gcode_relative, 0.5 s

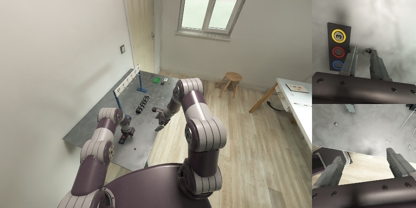R 458 -142 1027, 17 40 -90, 96 -27 6, 94. L 502 82 850, 0 0 -100, -48 -87 0, 30. Camera 20 -21 1760, 64 -16 -75, -25 -97 0

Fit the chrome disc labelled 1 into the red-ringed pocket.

T1 G91 G1 X0.0 Y-0.4 Z-0.1
T2 G91 G1 X-7.0 Y-5.5 Z-7.4
